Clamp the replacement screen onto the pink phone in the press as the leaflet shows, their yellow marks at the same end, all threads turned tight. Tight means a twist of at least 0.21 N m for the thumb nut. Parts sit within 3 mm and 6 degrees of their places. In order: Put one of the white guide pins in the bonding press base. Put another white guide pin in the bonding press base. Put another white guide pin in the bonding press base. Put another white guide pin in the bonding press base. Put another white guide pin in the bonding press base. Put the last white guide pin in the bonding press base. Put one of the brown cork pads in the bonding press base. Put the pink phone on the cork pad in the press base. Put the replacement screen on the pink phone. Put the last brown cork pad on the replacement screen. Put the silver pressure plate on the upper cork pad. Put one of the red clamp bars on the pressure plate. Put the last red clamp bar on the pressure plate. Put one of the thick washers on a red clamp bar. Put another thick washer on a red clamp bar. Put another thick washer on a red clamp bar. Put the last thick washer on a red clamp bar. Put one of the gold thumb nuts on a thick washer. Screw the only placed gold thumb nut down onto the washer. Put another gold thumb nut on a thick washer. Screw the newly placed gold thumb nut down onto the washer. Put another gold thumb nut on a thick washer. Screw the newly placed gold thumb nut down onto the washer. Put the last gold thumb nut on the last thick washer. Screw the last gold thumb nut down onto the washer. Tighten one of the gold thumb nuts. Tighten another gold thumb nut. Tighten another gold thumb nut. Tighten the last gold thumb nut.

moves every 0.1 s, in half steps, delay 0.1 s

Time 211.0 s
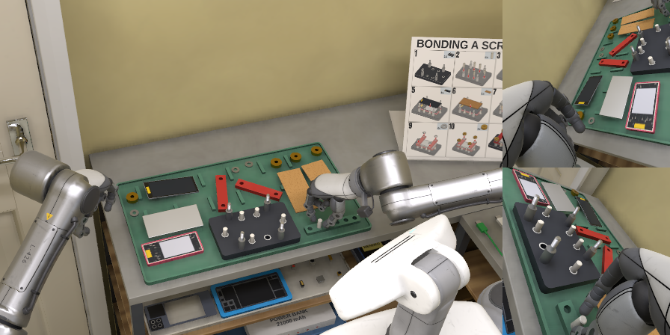C544 R560790508495600503414494550006t516535634i517565636m507547580r489544571e673728486 L446761476500600500457500409035t514485626i516414627m507453580r489456571e421750378

Rt501503501i501495500
Rt501503501i501495500
Rt501504500i501494500
Rt500504499i500496499
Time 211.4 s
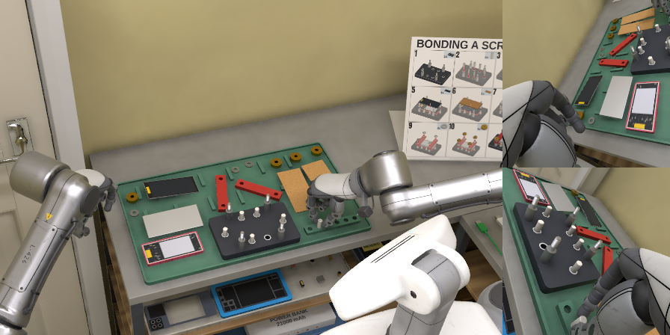C544 R560789508495600503414494550000t516537635i518560637m507547580r489544571e673728486 L446761476500600500457500409035t514485626i516414627m507453580r489456571e421750378

R503496500t501509497i501491496m500500498r500500498
R503482500t501514495i502486494m500500496r500500497
R501466498t502515494i503487493r500500497
R500444497t502516495i503484494m500500497r500500497
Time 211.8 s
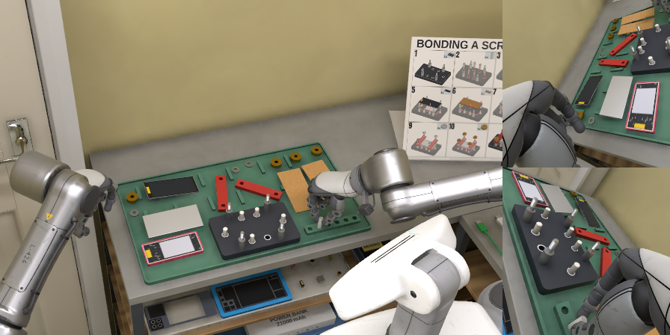C544 R560786508495600503414494550000t517539634i518559636m507547577r489544568e673726486 L446761476500600500457500409035t514485626i516414627m507453580r489456571e421750378

R497426495500502500500t501516495m500500497r500500497
R476420488500518500500t501515495m500500497r500500497
R450428479498538499500t501515496m500500497r500501497
R422456469500554497500t501515496m500500497r500501497e386492554
